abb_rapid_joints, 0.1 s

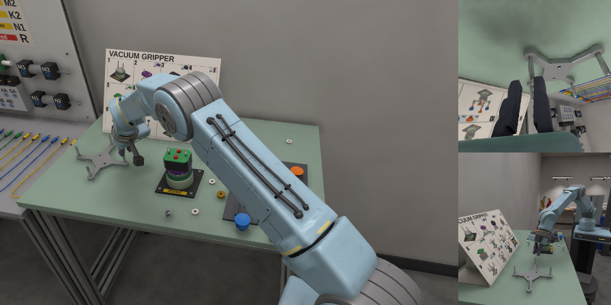R joints 17 60 -5 63 3 38 -24, 766 -236 71, 41 -10 -91, 23 97 0, 17. Torso joints 561. Base. Camera 149 261 651, 35 -70 -62, -89 -46 2
MoveAbsJ [16.6,60.5,-5.4,62.8,3.0,37.8,-24.1], vmax, fine, tool0;
g_MoveTo 16.9;
Set_torso [561.3];
Set_base [0.0,0.0,0.0];

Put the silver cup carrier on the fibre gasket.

MoveAbsJ [16.6,60.9,-5.4,62.6,3.1,37.6,-24.0], vmax, fine, tool0;
